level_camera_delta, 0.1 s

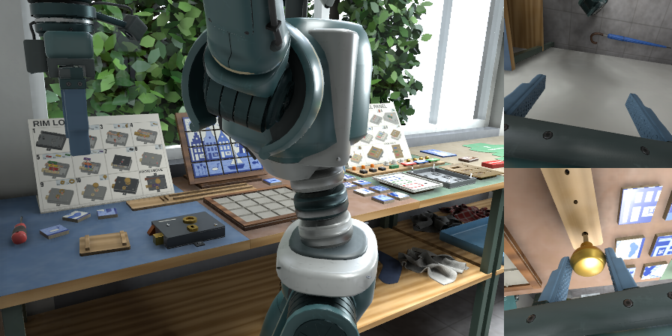R 311 367 1426, 18 95 -24, 78 0 62, 46. L -217 93 507, 1 100 0, 43 0 -90, 110. Base. Camera 452, 0 25 97, 100 -2 0

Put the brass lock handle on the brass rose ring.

R496480497500499500490 L500500500
